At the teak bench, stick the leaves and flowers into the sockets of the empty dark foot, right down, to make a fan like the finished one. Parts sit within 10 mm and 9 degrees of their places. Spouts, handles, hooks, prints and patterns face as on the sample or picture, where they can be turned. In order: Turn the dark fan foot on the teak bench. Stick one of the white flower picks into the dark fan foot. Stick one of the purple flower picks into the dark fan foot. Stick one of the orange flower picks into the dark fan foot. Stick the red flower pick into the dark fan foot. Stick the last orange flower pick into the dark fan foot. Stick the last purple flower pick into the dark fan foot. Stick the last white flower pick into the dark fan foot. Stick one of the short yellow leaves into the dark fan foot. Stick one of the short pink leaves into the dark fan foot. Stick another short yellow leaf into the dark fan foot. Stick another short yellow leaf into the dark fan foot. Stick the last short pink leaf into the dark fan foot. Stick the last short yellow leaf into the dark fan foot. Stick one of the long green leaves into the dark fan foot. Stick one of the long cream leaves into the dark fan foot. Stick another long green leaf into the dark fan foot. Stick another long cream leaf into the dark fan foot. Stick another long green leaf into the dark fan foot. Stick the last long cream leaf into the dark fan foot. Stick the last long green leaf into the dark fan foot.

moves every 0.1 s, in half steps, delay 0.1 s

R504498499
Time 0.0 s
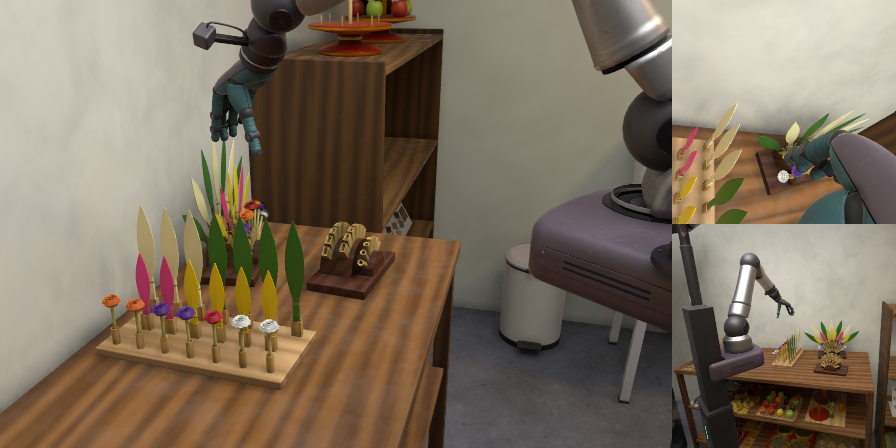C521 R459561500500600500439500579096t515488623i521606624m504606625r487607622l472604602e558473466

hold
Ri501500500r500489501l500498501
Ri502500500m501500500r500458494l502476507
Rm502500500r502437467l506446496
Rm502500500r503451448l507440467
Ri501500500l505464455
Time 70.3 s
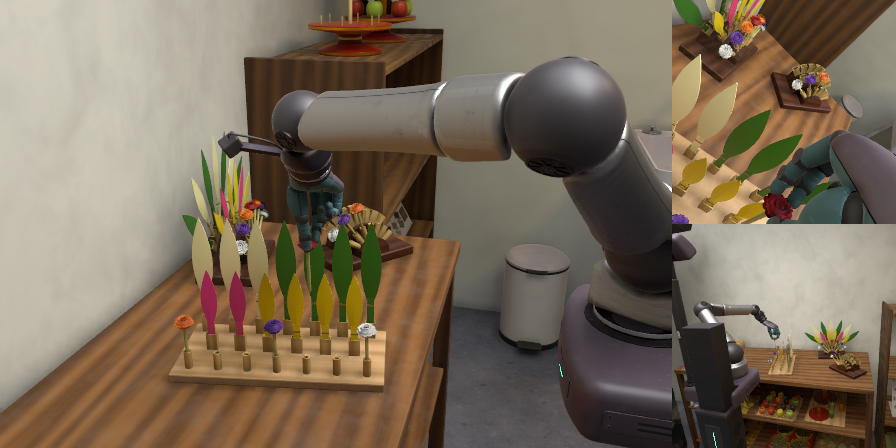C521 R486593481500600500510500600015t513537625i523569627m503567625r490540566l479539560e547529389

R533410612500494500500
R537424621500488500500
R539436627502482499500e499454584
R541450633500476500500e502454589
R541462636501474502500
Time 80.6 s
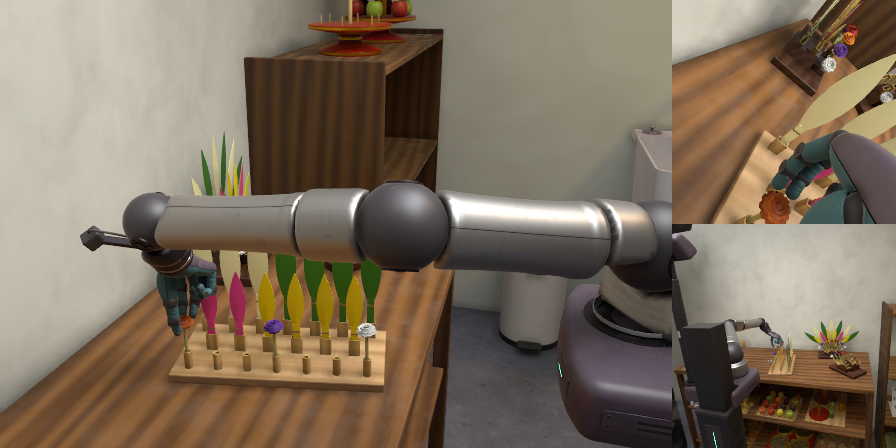C521 R436628479500600500510500600039t515520624i523574625m506574625r490540566l479539560e516564413

hold
hold
hold
hold
R504498499
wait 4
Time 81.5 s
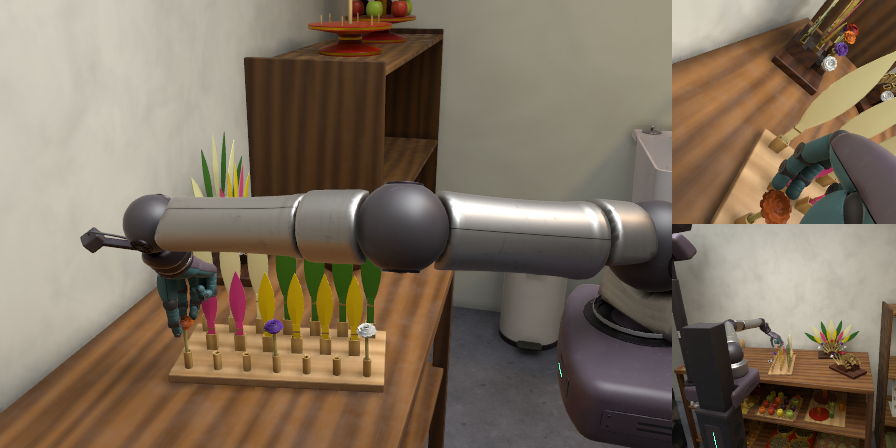C521 R436629479500600500510500600039t515520624i523574625m506574625r490540566l479539560e516564412

Rt501512501i498495501m497495502
Ri499495501m497494501
Rt501513500i499494500m498492499
Rt502516498i500492499m500491498
Rt502519496i500491499m501490497
Rt501520494i500491498m501490496
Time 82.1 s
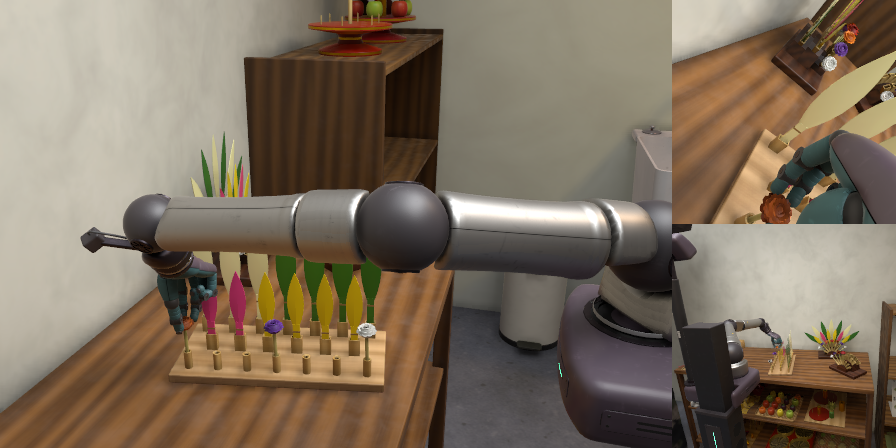C521 R436629479500600500510500600022t516531626i522569626m503567626r490540566l479539560e516564412

Rt500521494i499491498
Rt499521494
Rt498521494
Rt498521493
hold
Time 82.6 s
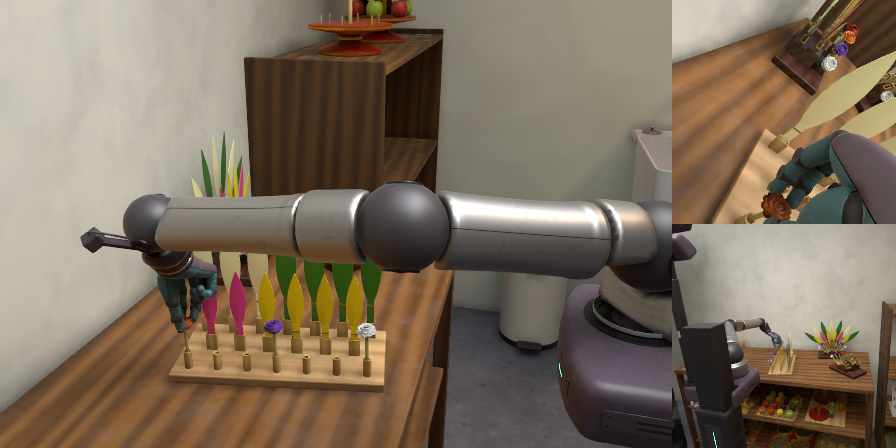C521 R436629479500600500510500600016t515536626i523569627m504566625r490540566l479539560e516564412

hold
R501484502
R501466502
R503436500
R504412502
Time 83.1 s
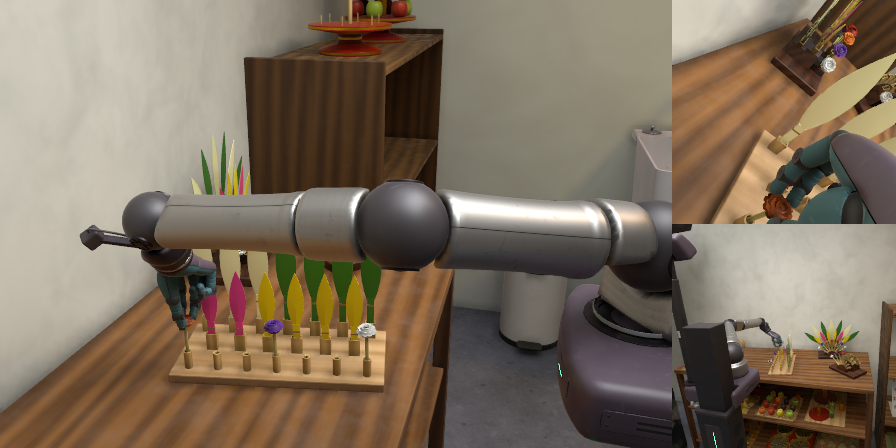C521 R436627479500600500510500600016t512537625i523568626m504567625r490540566l479539560e516564413

R509388506501498502500e511454502
R515372514500494503500
R527366527499488506500
R539368541499484508500
R552378556499480508500
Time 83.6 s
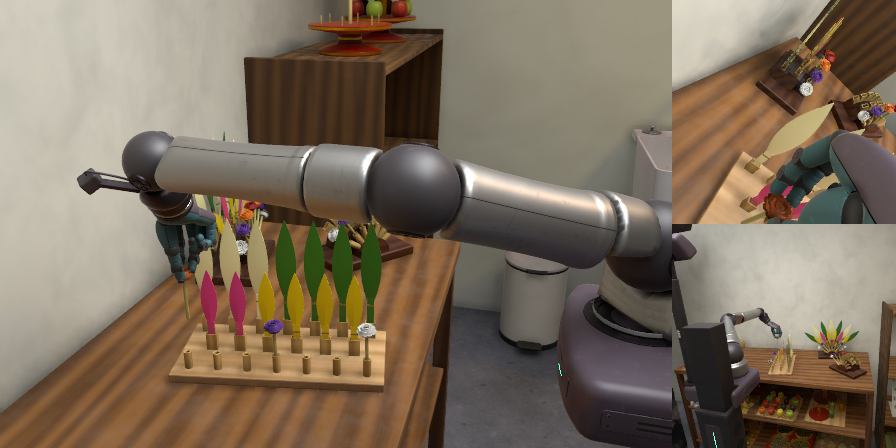C521 R438605480498600500507500600016t512537625i523568626m504567625r490540566l479539560e519552413

R561388565498478511500
R569400576498478511500
R575410584498478511500e552414517
R581420592498478511500e551418527
R584430597498478511500e554420538
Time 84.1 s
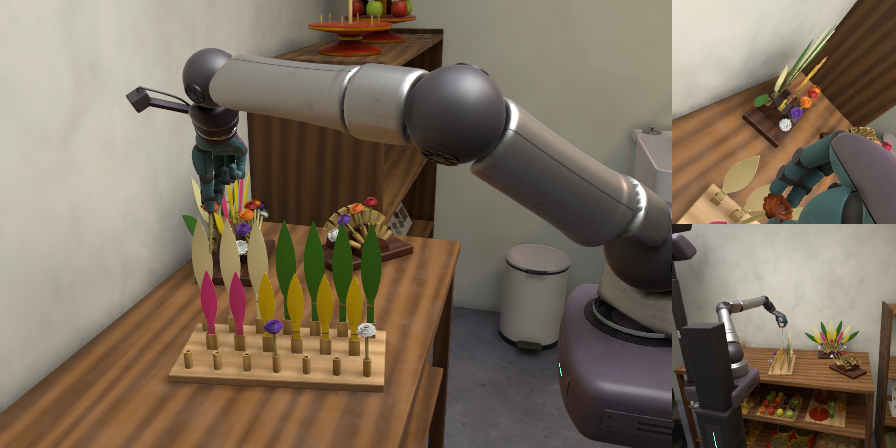C521 R451580496490600497490502600016t512537625i523568626m504567625r490540566l479539560e532529414

R588438602498478511500e555422549
R590446605498478511500e556426558
R591452607498478511500e558432567
R591458607498478511500e558438574
R591464610498478511500e557444583
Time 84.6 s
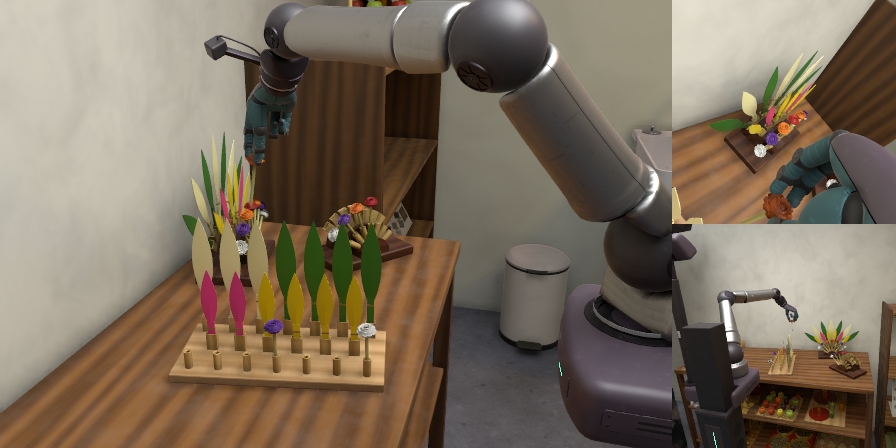C521 R466569514484599494476502597016t512537625i523568626m504567625r490540566l479539560e541516423

R592470611498478511500e554454586
R593478613498478511500e551462592
R593484613498478511500e545474593
R593490613498478511500e539484595
R593496613498478511500e531494598
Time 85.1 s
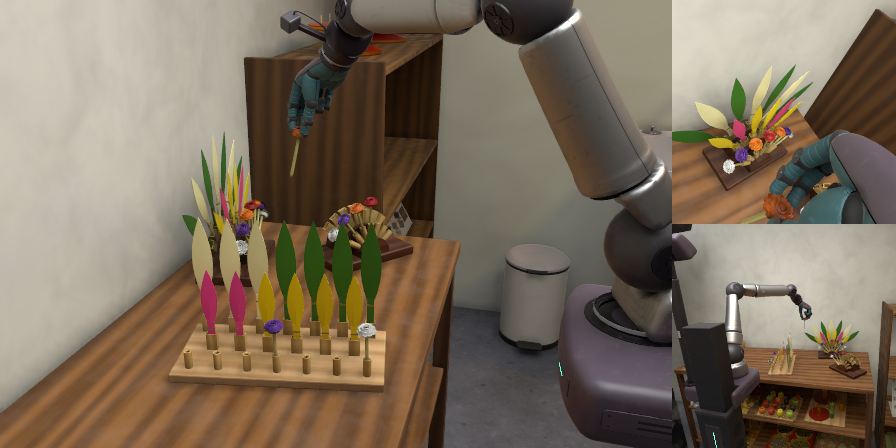C521 R486563540477597489459501591016t512537625i523568626m504567625r490540566l479539560e554506445

R591504614498478511500e526504602
R590510612500480510500e521514605
R590518612500484510500e516524604
R589524611500488507500
R589530611
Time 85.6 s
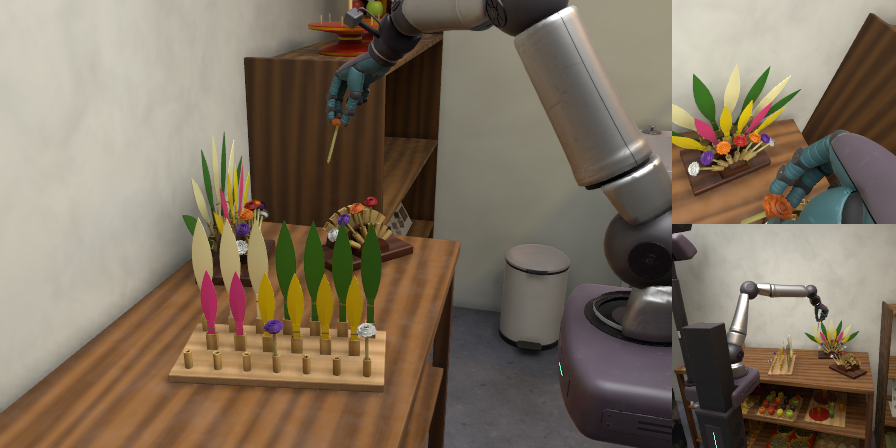C521 R503565561473595484447499585016t512537625i523568626m504567625r490540566l479539560e557508462

R587538608
R586546606
R582552604
R579562601
R573572595
